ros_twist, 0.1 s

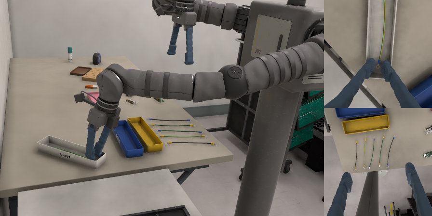R 400 -115 1094, 0 0 -100, 5 -100 0, 124. L 749 60 836, 21 -10 -97, -77 -63 -10, 16. Camera 916 942 1372, -37 -85 -38, -93 37 8

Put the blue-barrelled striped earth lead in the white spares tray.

right_twist: {linear: {x: 0.000, y: 0.000, z: 0.000}, angular: {x: 0.00, y: 0.00, z: 0.00}}
right_gripper: {position: 0.124}
left_twist: {linear: {x: -0.021, y: 0.000, z: 0.188}, angular: {x: 0.00, y: 0.00, z: 0.00}}
left_gripper: {position: 0.017}
